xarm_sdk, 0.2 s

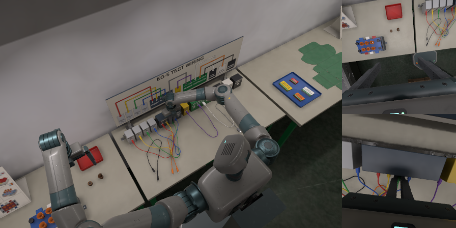R 698 -77 55, -1 0 -100, -1 -100 0, 11. L 427 551 542, 0 0 -100, 0 -100 0, 128. Base. Camera -138 386 1513, 50 -28 -82, -53 -85 -4
right.set_servo_cartesian([698.1, -77.0, 55.3, -180.0, 0.4, -0.5])
right.set_gripper_position(70)
left.set_servo_cartesian([427.1, 551.3, 542.5, 179.9, 0.1, 0.1])
left.set_gripper_position(850)
base.move(0.0, 0.0, 0.0)

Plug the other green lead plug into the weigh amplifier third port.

right.set_servo_cartesian([708.7, -77.2, 55.5, -180.0, 0.0, -0.5])
right.set_gripper_position(0)
left.set_servo_cartesian([427.7, 551.4, 542.2, 179.9, 0.1, 0.1])
base.move(0.1, 0.1, 0.0)
